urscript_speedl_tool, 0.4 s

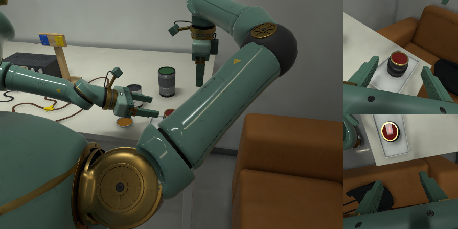R 83 342 682, 1 100 0, 16 0 99, 68. L -71 439 667, 88 38 27, 29 0 -96, 80. Camera 1319, -1 58 82, 100 1 0

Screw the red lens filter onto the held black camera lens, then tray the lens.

speedl(in_tool([0.000, 0.000, 0.000, 0.00, 0.00, 0.00]), a=5) # right
rq_move(97) # right
speedl(in_tool([0.007, 0.001, -0.014, 0.00, 0.00, 0.00]), a=5) # left
rq_move(69) # left
